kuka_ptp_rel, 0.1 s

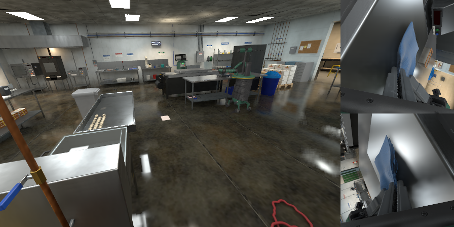R joints 5 44 37 103 94 17 -50, 557 184 95, 34 78 -53, -21 -48 -85, 4. L joints 81 87 88 93 -35 57 -159, 554 272 94, 38 -76 -53, 24 -48 85, 4. Torso joints 615. Base. Camera -3457 2854 759, 90 -20 -39, -23 -97 -4

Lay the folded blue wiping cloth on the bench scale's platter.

R: PTP_REL {A1 0.04, A2 -0.27, A3 0.01, A4 0.05, A5 -0.52, A6 0.02, A7 0.79}
R: GRIP(14.3)
L: PTP_REL {A1 -0.05, A2 -0.16, A3 0.18, A4 0.07, A5 0.13, A6 0.02, A7 0.15}
L: GRIP(19.3)
